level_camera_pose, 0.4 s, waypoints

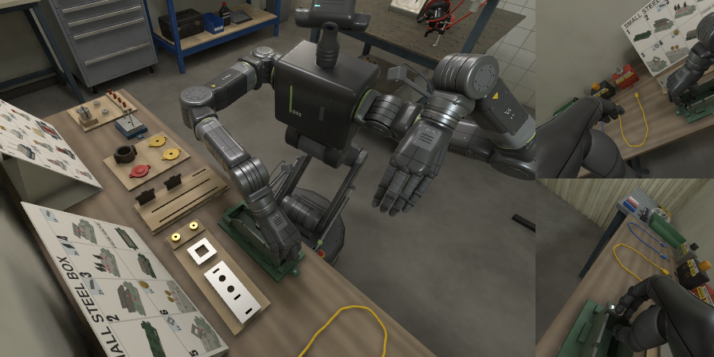R 73 682 370, 6 100 -4, 66 -7 -75, 13, tips 15 33 124, 24 61 126, 7 60 125, -10 40 62, -22 39 56. L 263 440 384, 0 100 0, 60 0 80, 96, tips 15 12 123, 21 -106 124, 4 -106 125, -13 -107 122, -28 -104 102. Base. Camera 1598, 3 75 67, 100 -4 0
R518671342506600496566493425013t500500500i500500500m500500500r500500500l500500500 L566610346500600500560500580096t500500500i500500500m500500500r500500500l500500500 B500500500

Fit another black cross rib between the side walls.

R517665343506600496566493425013r500500503l501499503
